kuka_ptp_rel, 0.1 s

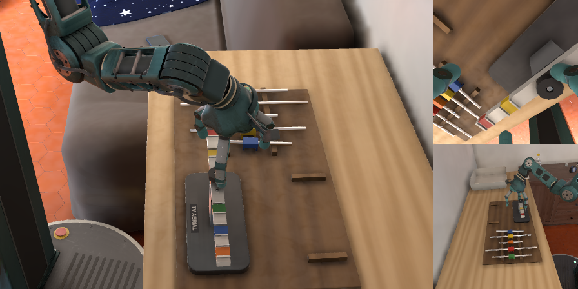R joints 28 15 100 40 -92 137, 475 -107 138, 0 16 -99, -88 -47 -8, 115, tips 0 -66 153, 57 33 153, -57 33 153. Torso joints 813. Camera 596 -924 916, -13 72 -68, 98 20 2

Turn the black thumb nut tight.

PTP_REL {A1 0.27, A2 -1.17, A3 1.77, A4 0.12, A5 -0.62, A6 0.20}
GRIP(117.6)
